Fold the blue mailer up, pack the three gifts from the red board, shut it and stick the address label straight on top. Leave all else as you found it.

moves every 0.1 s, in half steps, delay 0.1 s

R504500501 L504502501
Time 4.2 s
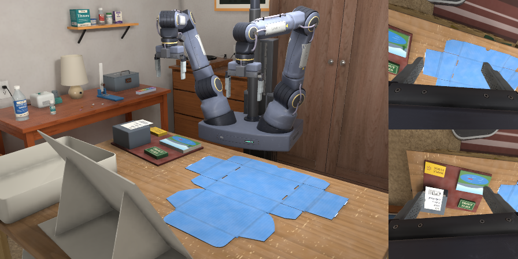C519 R477576628500600499587500451110e497522701 L547585572500600500587500451110e616521615

B501503499
B502511497
B504521493
B506533490
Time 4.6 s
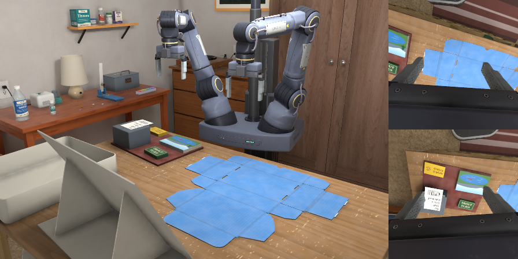C519 R479576627500600500587500450110e499522701 L548585571500600500587500451110e617521614

B508545489
B510555488
B511562485
B513565478
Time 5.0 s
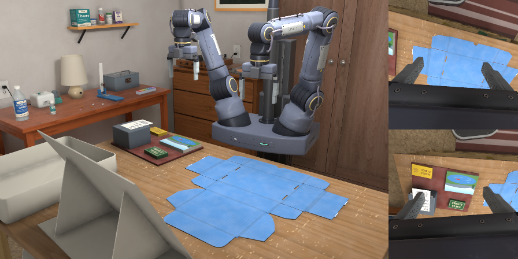C519 R493576615500600500585500448110e511522691 L560586557500600500585500448110e624522600

B514566476
L495494523 B513564477
B514565477
B515564478
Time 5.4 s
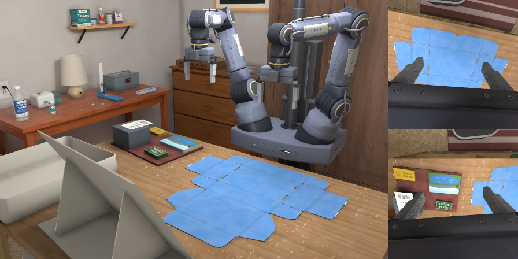C519 R509576605500600499581500442110e536522680 L572585543500600499582499442110e641521580

B514559480
B512556482
B509548485
B508540487
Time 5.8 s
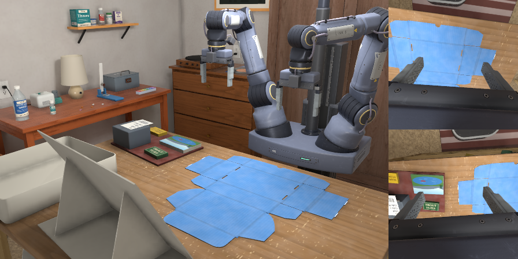C519 R525576591500600500578500437110e555522664 L584585525500600500578500438110e654521558

B506530490
B504519494
B502509497
hold
